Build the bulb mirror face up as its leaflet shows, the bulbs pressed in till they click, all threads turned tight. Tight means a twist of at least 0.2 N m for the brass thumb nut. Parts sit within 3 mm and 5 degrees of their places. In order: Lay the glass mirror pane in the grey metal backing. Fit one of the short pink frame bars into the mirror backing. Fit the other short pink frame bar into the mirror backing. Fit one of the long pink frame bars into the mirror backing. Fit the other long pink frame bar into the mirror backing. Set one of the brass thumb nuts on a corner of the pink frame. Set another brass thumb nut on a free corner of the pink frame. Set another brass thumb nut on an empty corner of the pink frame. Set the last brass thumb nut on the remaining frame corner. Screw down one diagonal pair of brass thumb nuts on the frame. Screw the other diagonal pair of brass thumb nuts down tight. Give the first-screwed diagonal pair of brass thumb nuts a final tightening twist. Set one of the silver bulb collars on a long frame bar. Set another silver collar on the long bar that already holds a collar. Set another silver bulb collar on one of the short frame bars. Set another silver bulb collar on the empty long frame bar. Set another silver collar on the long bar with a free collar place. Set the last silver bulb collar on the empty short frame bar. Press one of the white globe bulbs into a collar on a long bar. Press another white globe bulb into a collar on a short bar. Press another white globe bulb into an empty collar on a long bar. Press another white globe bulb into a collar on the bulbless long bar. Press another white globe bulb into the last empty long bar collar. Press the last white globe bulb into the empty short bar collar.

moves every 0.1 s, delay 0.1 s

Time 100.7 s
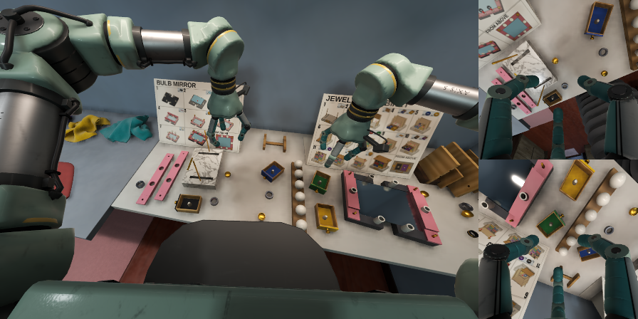C550 R573597335501600499401501517070t500457647i538521647m463521647e618540290 L487585347499600500598501482070t500543646i537479647m463478647e417521321 E502550

B515564522
B514559520
B512551518
B510542515
B507530511
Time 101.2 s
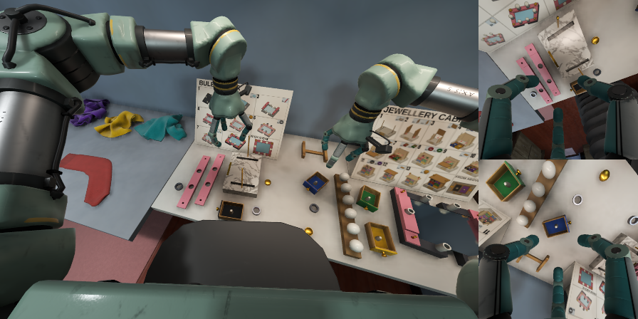C550 R575596334501600499401502517070t500457647i538521647m463521647e623540287 L489584346499600500598501482070t500543646i537479647m463478647e422520321 E502550

B504516506
hold
hold
hold
hold
